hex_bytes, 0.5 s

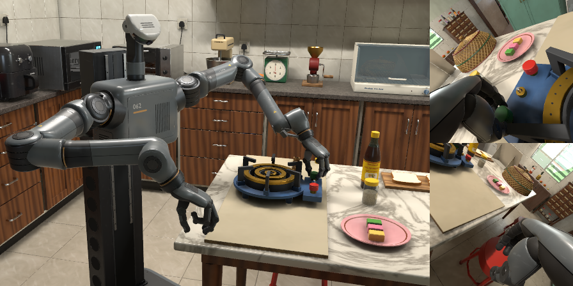R -37 557 1061, 0 100 0, 100 0 8, 30, tips 17 23 123, 26 70 125, 6 70 124, -13 40 66. L 388 604 1590, 1 100 -1, -74 2 67, 20, tips 14 -26 123, 25 -64 125, 6 -61 123, -14 -43 56. Base. Camera 681, 1 29 96, 100 -2 0

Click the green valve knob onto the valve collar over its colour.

800800800800800800AE18008008008008008008008008008008008007FE7FA7C8800800800F1D8067EE7F4800800800800800800800800800800800800
